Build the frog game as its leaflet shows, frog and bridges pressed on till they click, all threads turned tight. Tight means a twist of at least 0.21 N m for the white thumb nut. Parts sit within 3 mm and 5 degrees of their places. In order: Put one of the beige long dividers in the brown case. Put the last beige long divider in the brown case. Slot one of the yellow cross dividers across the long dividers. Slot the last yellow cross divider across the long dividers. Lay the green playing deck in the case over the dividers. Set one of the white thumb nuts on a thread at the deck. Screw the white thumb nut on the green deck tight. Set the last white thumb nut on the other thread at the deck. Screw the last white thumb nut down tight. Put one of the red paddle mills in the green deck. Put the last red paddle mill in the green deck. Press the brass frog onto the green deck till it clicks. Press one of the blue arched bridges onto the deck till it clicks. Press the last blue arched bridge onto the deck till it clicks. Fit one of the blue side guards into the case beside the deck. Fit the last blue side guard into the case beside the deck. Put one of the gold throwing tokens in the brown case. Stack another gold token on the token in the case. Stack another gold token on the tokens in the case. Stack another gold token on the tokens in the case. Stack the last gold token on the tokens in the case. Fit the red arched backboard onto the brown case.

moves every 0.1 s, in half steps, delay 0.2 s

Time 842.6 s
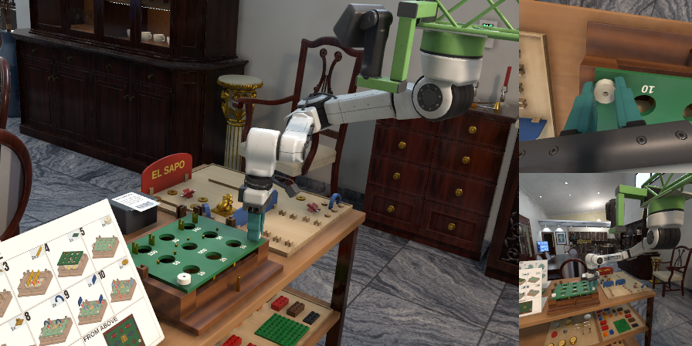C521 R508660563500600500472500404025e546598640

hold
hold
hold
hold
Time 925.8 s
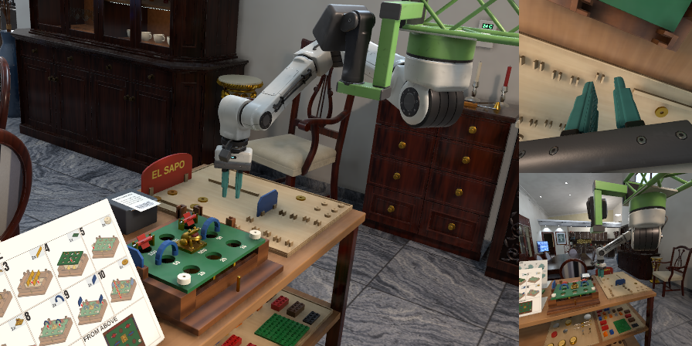C521 R494652609500600500400500509024e562551645

R553514588500530500500e568500525
R553512588500532500500e564502521
R551512587500532500500e562502517
R550516582500528500500e555504513
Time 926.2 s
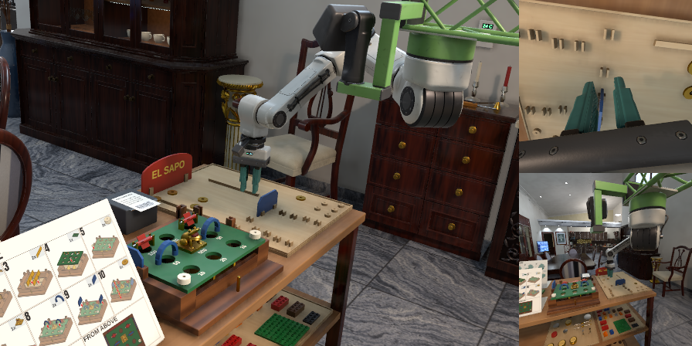C521 R505655628500600500405500532024e577551650

R543516571500524500500
R530522552501518498500
R519526532501512498500
R508516514
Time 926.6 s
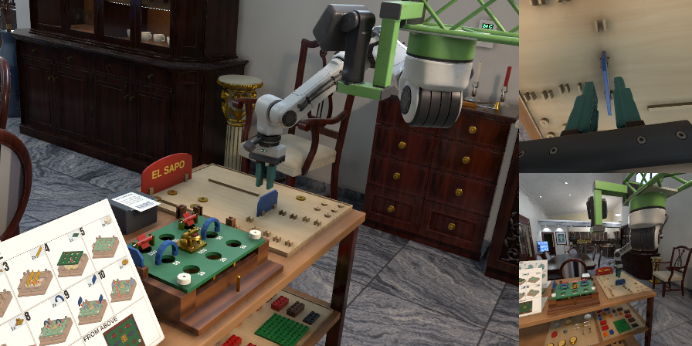C521 R516658644500600499414500550024e587553652

hold
R500500500
hold
R501502498
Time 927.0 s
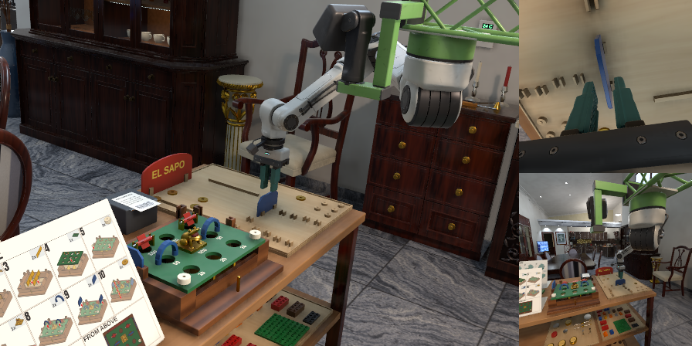C521 R517662647500600500415501553024e588554653

R501520498
R501538498
R501540498
R500530500e493516500
R500516500e496506500
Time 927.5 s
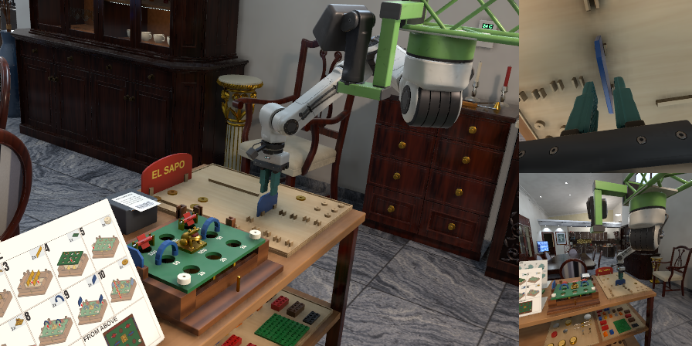C521 R518667647501600500415501553024e587559653

hold
hold
R500498500502500501476
hold
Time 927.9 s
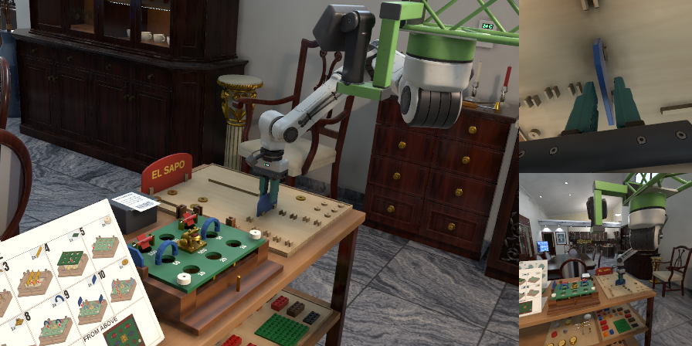C521 R518670647500600500415501553024e587560653

hold
hold
hold
hold
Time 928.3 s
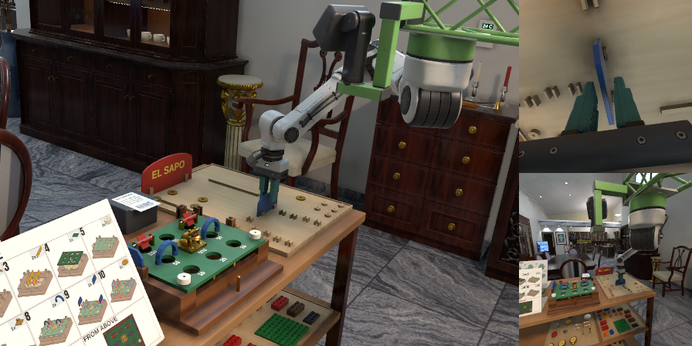C521 R518670647500600500415500553022e587560653

hold
hold
hold
hold
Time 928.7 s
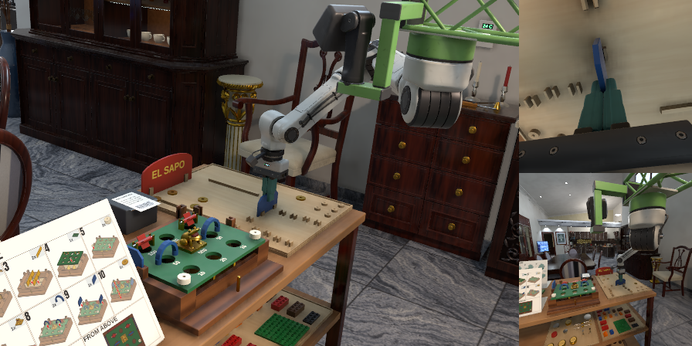C521 R518670647500600500415500553005e587560653

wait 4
R498472499
R497444498
R492434486500490500500e501448494
R485438473498478499500
R477450459498470499500
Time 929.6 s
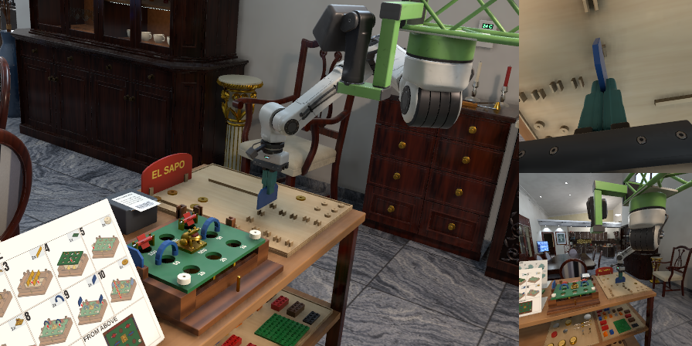C521 R517661645500600501414499551005e588553652

R474464453500466500500
R471474451500464500500
R471478451500462500500e465486489
R471482451500462500500e463486488
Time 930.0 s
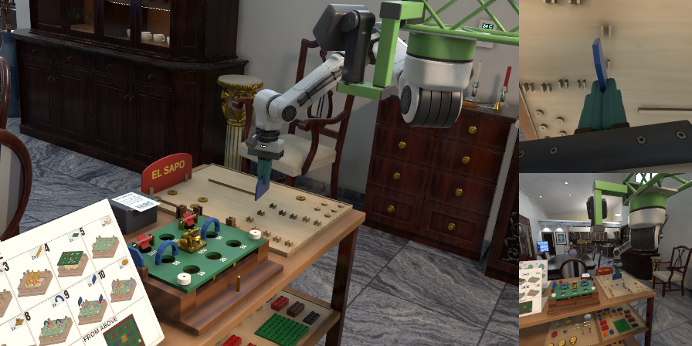C521 R511652636500600500404500528005e583548651

R472482449500462500500e463490488
R472484449500462500500e465494489
R471486451500464500500e461498487
R471486451500464500500e464496486
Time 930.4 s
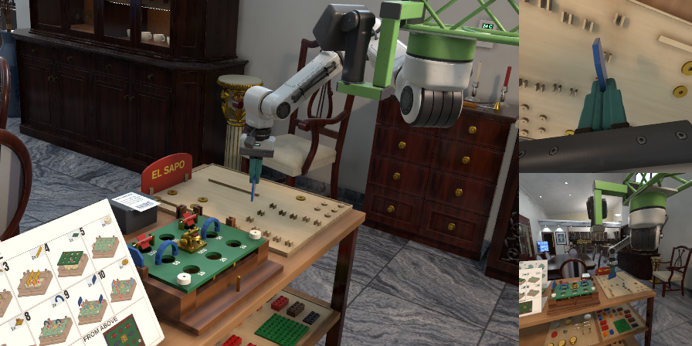C521 R504648625500600500400500499005e575546648

R471484451500462500500e462498485
R471484451500462500500e462498485
R471486451498464499500e462496483
R472486449500464500500
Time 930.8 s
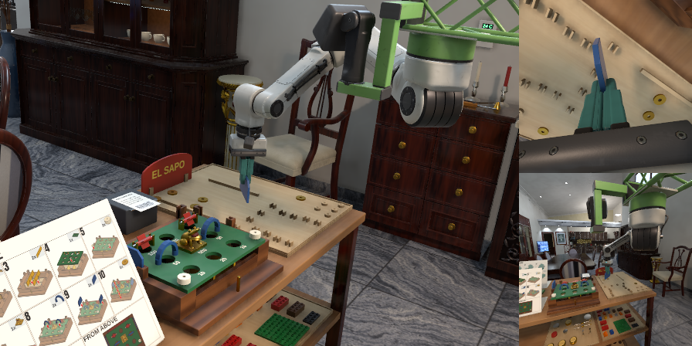C521 R497645615500600501404500472005e567545646

R471484451500462500500
R471486451500462500500
R471488451500464500500
R473490450500464500500e462498478
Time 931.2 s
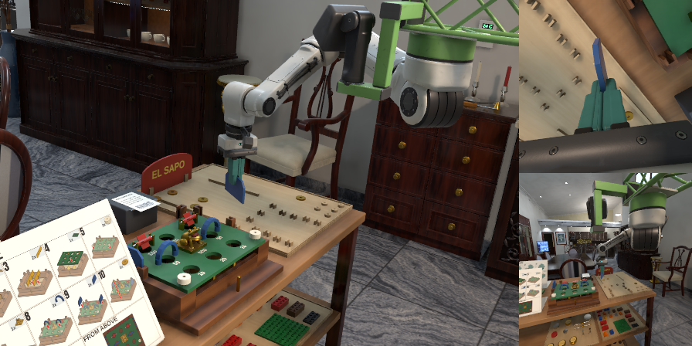C521 R491642604500600500416500446005e558545642

R473492450500464500500e461498475
R471498451499462502500e461506475
R472504452499464502500
R478516462500472500500
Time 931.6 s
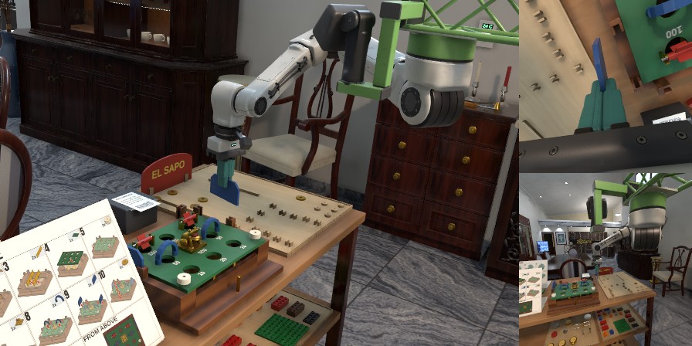C521 R484641594500600500434500425005e550546637

R484524475500482500500
R493518489500490500500
hold
R500500500
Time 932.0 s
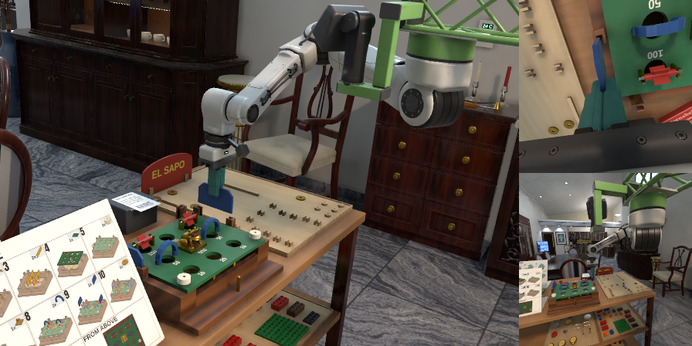C521 R481645588500600500446500416005e544550634

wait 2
R501502498
R501506498
R500510500
R500510500
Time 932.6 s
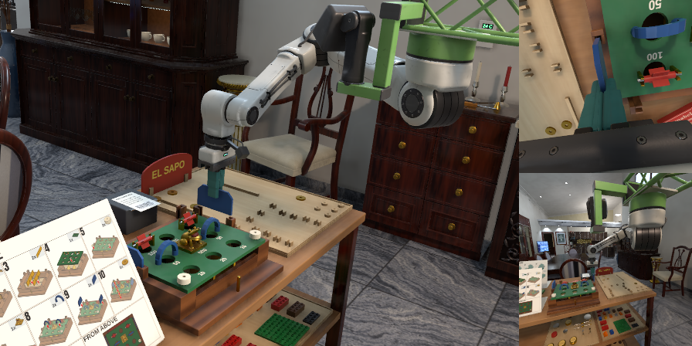C521 R481646588500600500447500415005e544550634

R500510500
R500510500
R500510500
R501508498
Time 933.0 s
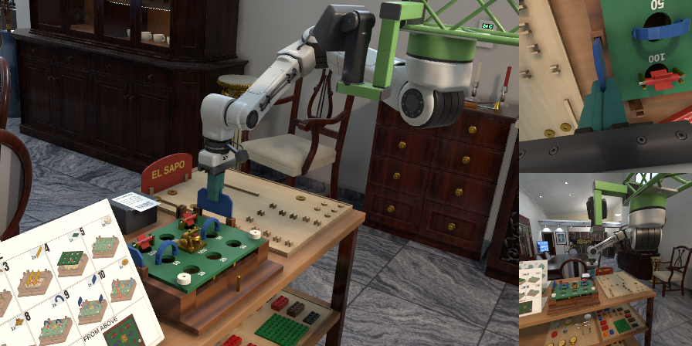C521 R481648588500600500446500416005e543552634

R501508498
R500510500
R500510500
R500510500
